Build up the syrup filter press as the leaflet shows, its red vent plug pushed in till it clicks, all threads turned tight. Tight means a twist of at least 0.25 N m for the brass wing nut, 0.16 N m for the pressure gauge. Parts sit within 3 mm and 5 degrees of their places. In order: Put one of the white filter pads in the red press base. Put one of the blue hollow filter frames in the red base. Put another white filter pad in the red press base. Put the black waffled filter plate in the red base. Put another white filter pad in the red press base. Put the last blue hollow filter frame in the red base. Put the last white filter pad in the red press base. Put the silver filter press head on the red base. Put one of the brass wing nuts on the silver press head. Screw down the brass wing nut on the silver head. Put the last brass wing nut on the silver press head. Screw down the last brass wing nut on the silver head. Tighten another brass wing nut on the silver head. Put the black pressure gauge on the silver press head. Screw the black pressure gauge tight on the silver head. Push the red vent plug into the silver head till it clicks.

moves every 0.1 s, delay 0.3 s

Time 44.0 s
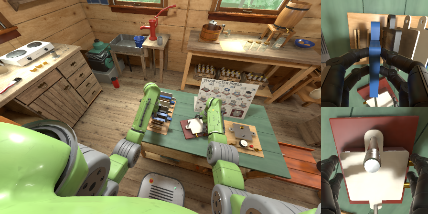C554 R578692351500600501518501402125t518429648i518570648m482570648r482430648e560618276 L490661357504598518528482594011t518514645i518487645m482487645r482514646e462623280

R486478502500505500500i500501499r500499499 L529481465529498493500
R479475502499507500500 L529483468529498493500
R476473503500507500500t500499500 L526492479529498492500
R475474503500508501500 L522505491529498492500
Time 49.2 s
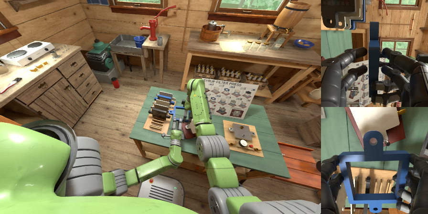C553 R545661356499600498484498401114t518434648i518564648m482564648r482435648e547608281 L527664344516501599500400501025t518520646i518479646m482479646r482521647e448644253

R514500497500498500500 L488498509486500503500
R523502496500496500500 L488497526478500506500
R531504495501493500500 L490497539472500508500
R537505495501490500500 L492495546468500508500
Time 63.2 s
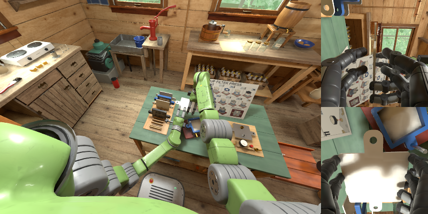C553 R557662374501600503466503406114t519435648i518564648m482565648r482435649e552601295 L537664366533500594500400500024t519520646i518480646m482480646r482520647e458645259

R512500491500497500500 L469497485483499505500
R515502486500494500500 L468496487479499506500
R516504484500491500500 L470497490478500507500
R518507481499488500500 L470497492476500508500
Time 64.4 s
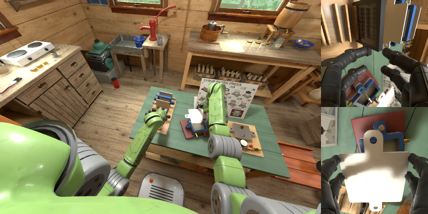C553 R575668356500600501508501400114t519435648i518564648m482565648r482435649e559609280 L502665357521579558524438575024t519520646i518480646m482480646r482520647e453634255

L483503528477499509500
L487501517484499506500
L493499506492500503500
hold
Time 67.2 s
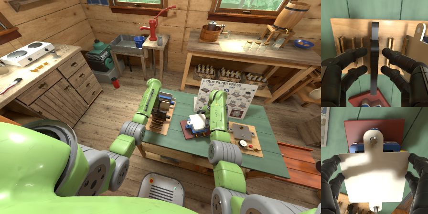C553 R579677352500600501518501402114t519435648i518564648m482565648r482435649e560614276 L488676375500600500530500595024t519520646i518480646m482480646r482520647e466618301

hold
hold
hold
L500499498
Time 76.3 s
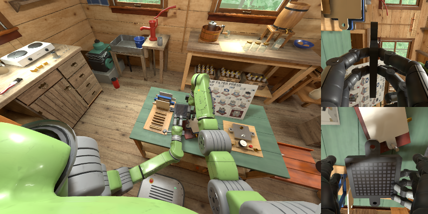C553 R551657362500600500484500401126t519426647i518574647m482574647r482426647e549605285 L529665352516500599500400500007t519510645i518487645m482487645r482510645e453644255

R491514502
R494512500
R497507499
R498503499
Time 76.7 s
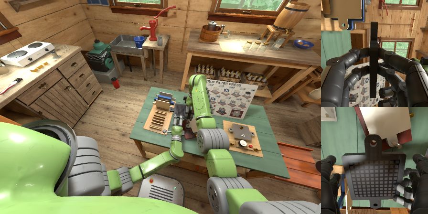C553 R548661363499600498485498401126t519426647i518574647m482574647r482426647e548606287 L529665352516500599500400500007t519510645i518487645m482487645r482510645e453644255

R499501499
R500499499
hold
Rt500503500i500497500m500497500r500502500
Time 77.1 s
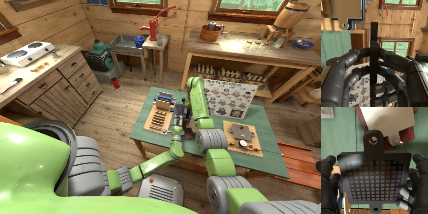C553 R546664363499600498484498401126t519426647i518574647m482574647r482426647e548607287 L529665352516500599500400500007t519510645i518487645m482487645r482510645e453644255

Rt500508500i500492500m500492500r500508500
Rt500511500i500488500m500489500r500511500
Rt500506500i500498500m500497500r500503500
Rt500505502i500491503m500491503r500509503
Rt500515504i500475505m500475505r500524505
Rt500524504i500460503m500460503r500538503 L499499499501500500500
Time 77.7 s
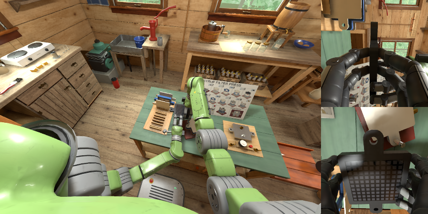C553 R546664363499600498484498401117t519433647i518567647m482567647r482433647e548607287 L529665352516500599500400500007t519510645i518487645m482487645r482510645e453644255

Rt500524503m500462503r500537503
Ri500463502
hold
hold
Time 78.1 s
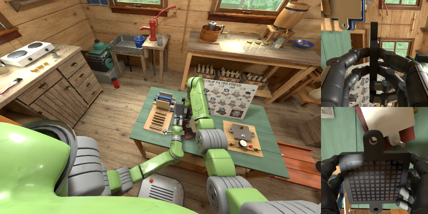C553 R546664363499600498485498401114t519434648i518565648m482565648r482435648e548607287 L529665352516500599500400500007t519510645i518487645m482487645r482510645e453644255

L500499498t500483491i500527486m500527485r500475487
Lt500499500i500501500m500501500r500499500
Lt500501500i500499500m500499500r500501500
Lt500501500i500499500m500499500
Lt500501499i500499499m500499499r500501499
Lt500502499i500499499m500499499r500502499
Lt500506500i500496500m500496500r500508500
Lt500506501i500494501m500495501r500507501
Lt500505501
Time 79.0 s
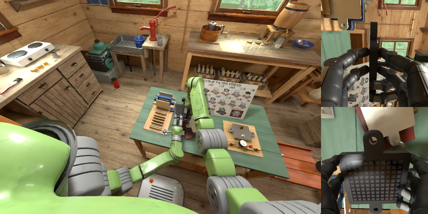C553 R546664363499600498484498401114t519435648i518565648m482565648r482435648e548607287 L529665352516500599500400500013t519513645i518484646m482484646r482512646e453644255

Li500498501m500499501
Li500501500r500501500
Li500502500
R501499499 L499499498
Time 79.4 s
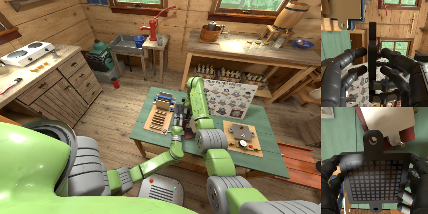C553 R546664363499600498484498401114t519435648i518565648m482565648r482435648e548607287 L529665352515500599500400500025t519519646i518479646m482479647r482519647e453644255

L498499496
R501498498 L496499492
R501498498 L492500487499500500500
R505499497500499500500 L488500494494500502500
R513499496500498500500 L488498510486500504500
R521501493500496500500 L489497527478500505500
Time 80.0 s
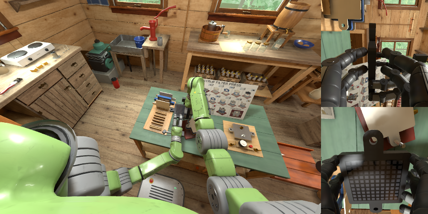C553 R547664363499600498485498401114t519435648i518565648m482565648r482435648e548607287 L528665350516500599500400500023t519519646i518480646m482480647r482520646e452644254

R528503490500493500500 L492496540472500507500
R533505487501491500500 L494495546469501508500
R536506486501489500500 L494495549468502508500
R537506485500487500500 L494496549467502507500
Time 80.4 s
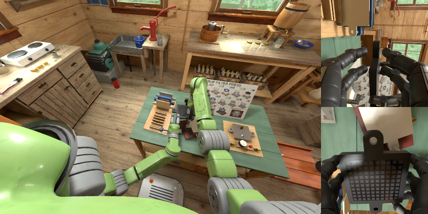C553 R552664362500600498488498401114t519435648i518565648m482565648r482435648e551608286 L523665355515520597505402520023t519520646i518480646m482480647r482520646e450643253

R535506485500488500500 L492497549466503507500
R530506487500489500500 L486498545466503507500
R524504490500491500500 L475500537466503507500
R515502492500495500500 L467503529467503506500
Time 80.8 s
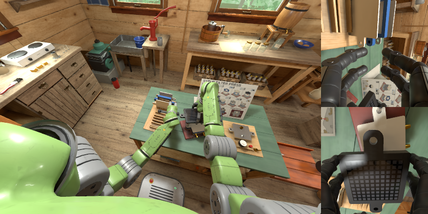C553 R567667356500600499505499400114t519435648i518565648m482565648r482435648e556610281 L520665376511563577516422561023t519520646i518480646m482480647r482520646e464636268

R506499495500498499500 L463505523469503505500
L463506519472503505500
R498498499500500500500e500498503 L469505515478502504500e500455556
L477502511484501503500
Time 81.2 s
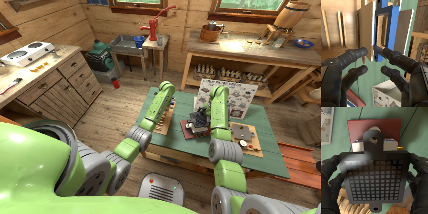C553 R578670352499600500518500402114t519435648i518565648m482565648r482435648e559612276 L510667392506593537526463589023t519520646i518480646m482480647r482520646e473619299

L488500504491500501500
hold
hold
hold
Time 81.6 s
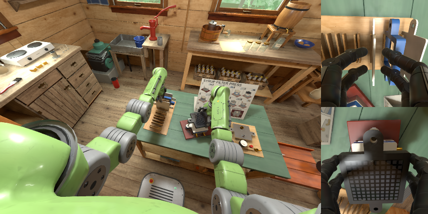C554 R578669351500600500518500402114t519435648i518565648m482565648r482435648e560611276 L497670398501600502530498595023t519520646i518480646m482480647r482520646e474600322

hold
L499499499
hold
hold
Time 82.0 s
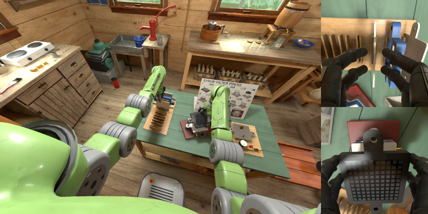C553 R578669351500600500518500402114t519435648i518565648m482565648r482435648e560611276 L496669398501600500530500595023t519520646i518480646m482480647r482520646e473597324

hold
hold
L499500497
R500501498 L499502497500500501500
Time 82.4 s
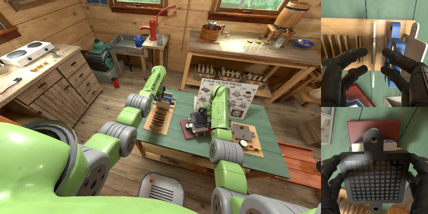C554 R578669351500600500518500402114t519435648i518565648m482565648r482435648e560611276 L496670399501600500530500595023t519520646i518480646m482480647r482520646e474597324

R500503498 L499503498
R500504499501501500500 L499503498
R500504499 L499504497
R499504498500500501500 L499505497
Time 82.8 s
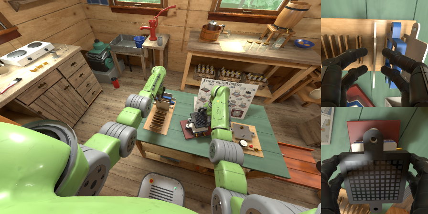C553 R578669351500600500518500402114t519435648i518565648m482565648r482435648e560611276 L496670398500600500530500595023t519520646i518480646m482480647r482520646e474598324

R499504499 L499504497
R499504499 L499504498
R500504499 L500505498
R500504499 L500504498
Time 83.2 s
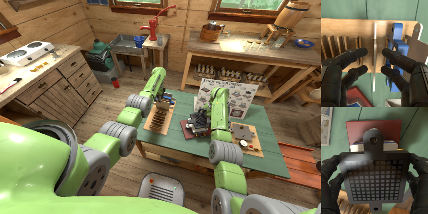C554 R578672351500600500517500402114t519435648i518565648m482565648r482435648e560612275 L496672398500600500530500595023t519520646i518480646m482480647r482520646e474598324

R499504499 L499503498
R499503498 L499503498
R499502498 L499502498
hold
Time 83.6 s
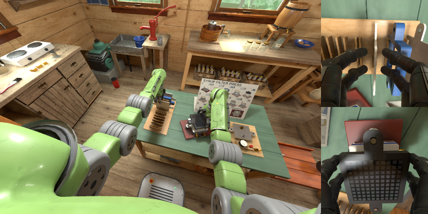C554 R579674351499600500518500402114t519435648i518565648m482565648r482435648e560613276 L496675398500600500530500595023t519520646i518480646m482480647r482520646e474599325

hold
hold
hold
L499499497
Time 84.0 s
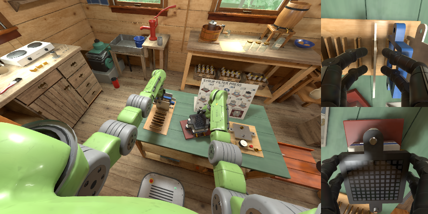C554 R578675351499600500518500402114t519435648i518565648m482565648r482435648e560614276 L496676398500600500530500595023t519520646i518480646m482480647r482520646e474599325

R499498498 L499499496
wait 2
R499502498 Lt500498500i500502500m500503500r500498500
R499507498 Lt500496500i500504500m500505500r500495500
R499513498 Lm500505500
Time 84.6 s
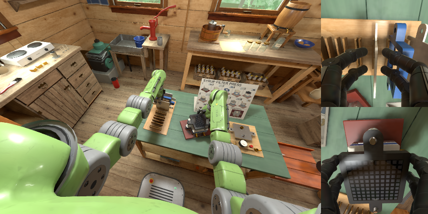C554 R578675351499600500517500402114t519435648i518564648m482565648r482435648e560614275 L496676398500600500530500595023t519520646i518480646m482480647r482520646e474599324

R499517498 Lt500496500i500504500m500506499r500495500
R499517498 Lt500496500i500504500m500506500r500495500
R499514498 Li500504500m500505500r500495500
R499509498 Lt500496500i500504500m500504500r500495500
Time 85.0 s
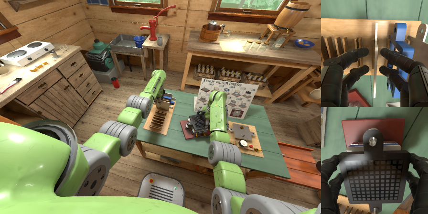C554 R578679351499600500517500402114t519435648i518564648m482565648r482435648e560615275 L496676398500600500530500595017t519516646i518483646m482484647r482516646e474599324

R499505498 Lt500496500i500504500m500505500r500495500
Li500504500m500505500r500495500
Lt500496500i500504500m500505500r500495500
Lt500496500i500504500m500500499r500500499
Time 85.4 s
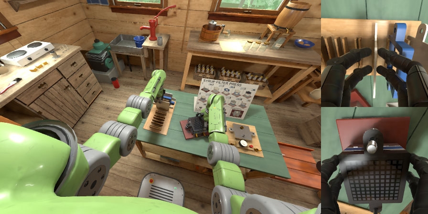C554 R578685351499600500517500402114t519435648i518564648m482565648r482435648e560617275 L496676398500600500530500595009t519512646i518488646m482489647r482511647e474599324

Lt500501500i500505500m500500499r500500499
Rt500518503i500473503m500473503r500528503 L499498497t500488494i500518491m500521489r500479490
Rt500506501i500491502m500491502r500509502 L499493497t500476485i500535476m500539475r500462475
Rt500499500i500501500m500501500r500499500 L499485498t500466475i500544461m500547460r500452460
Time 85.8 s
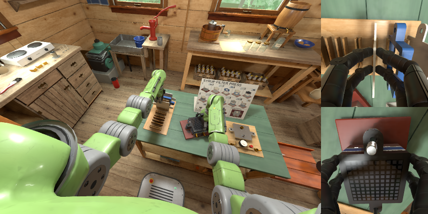C554 R578686351499600500517500402114t519434648i518564648m482565648r482435648e560617276 L496676398500600500530500595001t519508647i518491647m482491647r482509647e474599324

Rt500499500i500501500m500501500r500499500 L499475498t500467476i500543462m500546461
R499498499t500499500i500502500m500502500r500499500 L499469497501500500500t500468477i500543463
R499497499t500499501i500502501m500502501r500499501 L498474489506499500500r500454461e497516480
R500496498t500495500i500504500m500503500r500498500 L497480482511497499500t500469478e494536464
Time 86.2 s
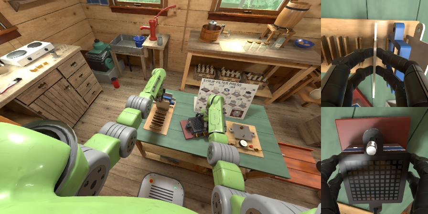C554 R578686351499600500517500402118t519432648i518566648m482566648r482433648e560617275 L496672398500600500530500595000t519507645i518494646m482494646r482507646e473599324

R499492498i500504500m500504500r500496500 L496488475516496499500e491544453
R497486499t500496499i500504499m500504499r500496499 L496495471520495499500e490546445
R494482500 L496501467522495499500
R481482501i500502499m500502499r500498499 L495503464525494499500
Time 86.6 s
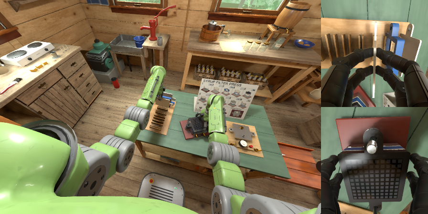C554 R578685351499600500518500402125t519429648i518570648m482569648r482431648e560617275 L495662393501599513527487595000t519507645i518494645m482494646r482507646e472607314

R467481504 L495503461528493499500
R457481505 L494503460530492498500
R453482505 L493503460531492498500
R451483506500499500500 L493503460531493499500
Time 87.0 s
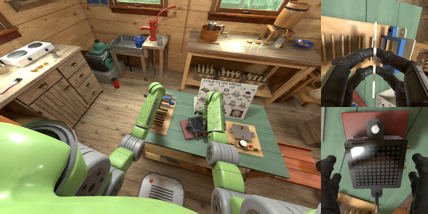C553 R572678352499600500518500402126t519426647i518573647m482573647r482427647e558616276 L493662380500588547518454587000t519507645i518494645m482494646r482507646e465627287

R451482506 L494503460531493499500
R452482506 L495503460531493499500
R452483506 L496504460531493499500
R452483506 L497505462531494498500
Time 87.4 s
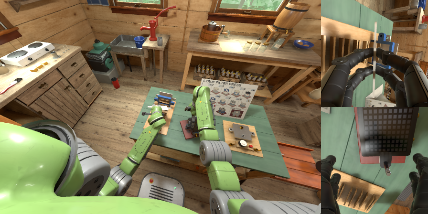C553 R552670355500600500518500402126t519426647i518574647m482574647r482426647e551613278 L490662365494559580508420560000t519507645i518494645m482494646r482507646e453638255

R453483505 L498504464530494498500
R453482505 L505504474524496499500
R454483505500499500500e479482511 L512505485516498500500
R462485504e482483510 L514505494508499500500
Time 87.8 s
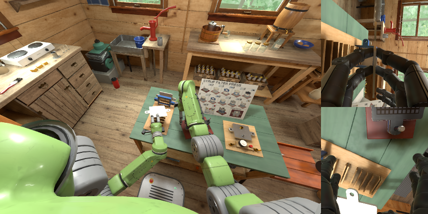C553 R531663358500600500518500402126t519426647i518574647m482574647r482426647e543610282 L488663349485520597501402520000t519507645i518494645m482494646r482507646e437639242

R473489502e487491508 L513503498m500545463e506503505
R486494500 L509501499
L504500499
hold
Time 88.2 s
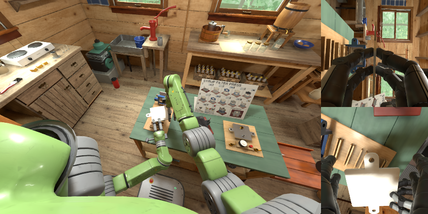C553 R513656360501600500519500402126t519426647i518574647m482574647r482426647e534603286 L492664343482500598500400500000t519507645i518494645m482494646r482507646e438642247

hold
hold
hold
R501500500 L501500500
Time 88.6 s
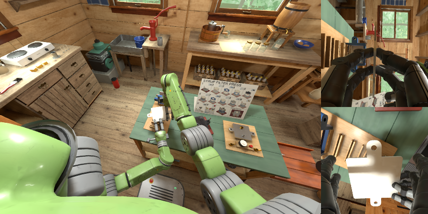C553 R511656361500600500519500402126t519426647i518574647m482574647r482426647e532602287 L493664343482500598500400500000t519507645i518494645m482494646r482506646e439642248

R502500500
L501500500
hold
hold
hold
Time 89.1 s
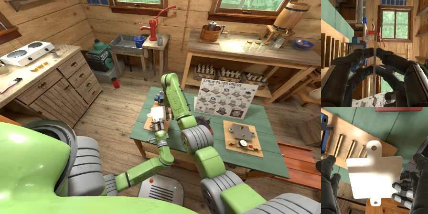C553 R511656361500600500519500402126t519426647i518574647m482574647r482426647e533602287 L494664343482500598500400500000t519507645i518494645m482494646r482506646e439642248

B503498497
B512492487
B524483473
B534476462
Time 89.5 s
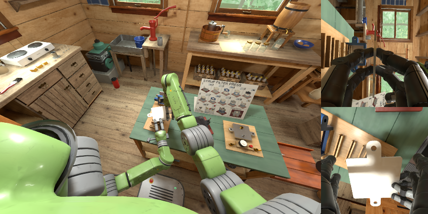C553 R511656361500600500519500402126t519426647i518574647m482574647r482426647e533602287 L494665344482500598500400500000t519507645i518494645m482494646r482506646e439642248

B539472458
B537474460
B528480469
B515489483
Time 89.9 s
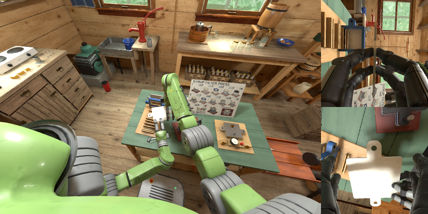C553 R513655362501600501519500402126t519426647i518574647m482574647r482426647e532602287 L495664344482500598500400500000t519507645i518494645m482494646r482506646e440643247

Li500543462
hold
hold
hold
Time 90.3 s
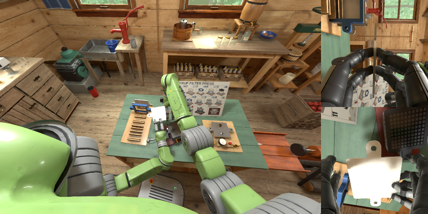C554 R509656359499600500519500402126t519426647i518574647m482574647r482426647e528602283 L492665341482501598501400501000t519507645i518494645m482494646r482506646e435642244

hold
hold
hold
hold
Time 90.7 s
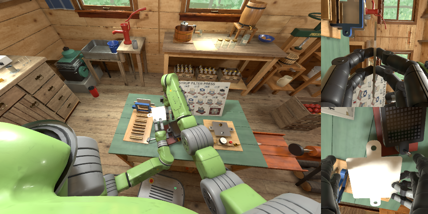C553 R512655362501600500519500402126t519426647i518574647m482574647r482426647e534602289 L495664344482500598500400500000t519507645i518494645m482494646r482506646e441643250

hold
R498499497
R496503499
R493507499500500501500
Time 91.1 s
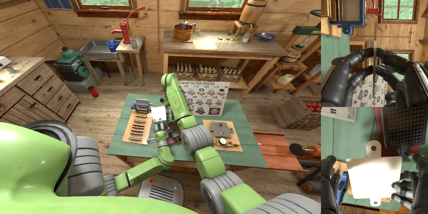C553 R511656361500600500519500402126t519426647i518574647m482574647r482426647e532602287 L493665343482500598500400500000t519507645i518494645m482494646r482506646e439642248

R492512499
R492514498
R493511497
R495507497
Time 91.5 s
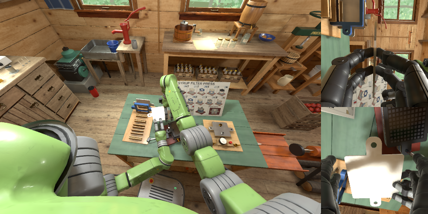C553 R509658361499600500519500402126t519426647i518574647m482574647r482426647e532603287 L494665344482500598500400500000t519507645i518494645m482494646r482506646e440642248

hold
hold
R501500499
hold
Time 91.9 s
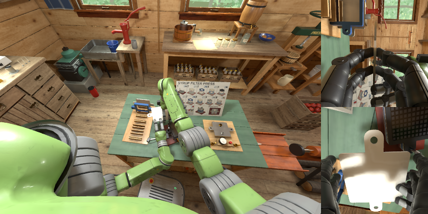C553 R506663360499600500519500402126t519426647i518574647m482574647r482426647e531605287 L494664344482500598500400500000t519507645i518494645m482494646r482506646e440642248

hold
hold
Rt500506500i500495500m500495500r500505500
Rt500511500i500489500m500489500r500511500
Rt500511500i500489500m500489500r500511500
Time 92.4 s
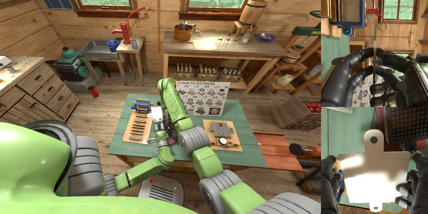C553 R506663360499600500519500402126t519426647i518574647m482574647r482426647e530605287 L494665344482500598500400500000t519507645i518494645m482494646r482506646e439642248

Rt500502501i500497501m500497501r500503501 Li500544461m500545464
Rt500508503i500484504m500484504r500515504
Rt500519504i500469505m500469505r500531505
Rt500525503i500462503m500461503r500538503
Rm500463503
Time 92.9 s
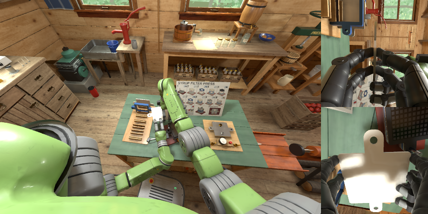C553 R506663360499600500519500402117t519434647i518567646m482567646r482434646e531605287 L494664344482500598500400500000t519507645i518494645m482494646r482507646e439642248

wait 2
Lt500483490i500526484m500526485r500473484
Lt500500501i500501500m500501500r500499500
Lt500501500i500499500m500499500r500501500
Lt500501500i500499500m500499500r500501500
Lt500501499i500499499m500499499r500501499
Lt500502499i500499499m500499499r500502499
Lt500510500i500490500m500490500r500510500
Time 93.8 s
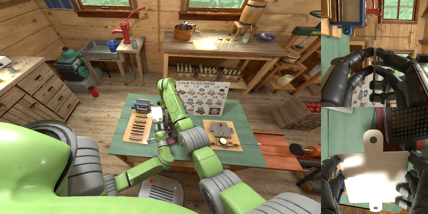C553 R506663360499600500519500402114t519435648i518565648m482565648r482435648e531605287 L494665344482500598500400500001t519509646i518492646m482491647r482509647e439642248

Lt500513501i500486500m500485500r500513500
R501499499 Lt500510501i500489501m500488500
Lt500504501m500494500r500506500
hold
hold
